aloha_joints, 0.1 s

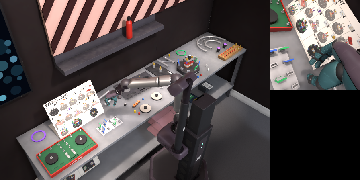R joints -19 13 23 89 -6 42 1, 465 345 204, 0 0 -100, 75 66 0, 20, tips 15 29 124, 24 64 125, 6 64 125, -10 40 66, -21 39 60. Torso joints 443. Base. Camera -719 1081 1588, 58 -47 -67, -64 -77 -1
[-0.332, 0.224, 0.395, 1.559, -0.097, 0.725, 0.018, 0.21, 0.015, 0.029, 0.124, 0.024, 0.064, 0.125, 0.006, 0.064, 0.125, -0.010, 0.040, 0.066, -0.021, 0.039, 0.060, 0.443, 0.000, 0.000, 0.000]

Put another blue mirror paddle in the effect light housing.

[-0.331, 0.223, 0.395, 1.559, -0.096, 0.725, 0.018, 0.21, 0.015, 0.030, 0.124, 0.024, 0.064, 0.125, 0.006, 0.064, 0.125, -0.010, 0.040, 0.066, -0.021, 0.039, 0.059, 0.443, -0.001, 0.019, 0.000]
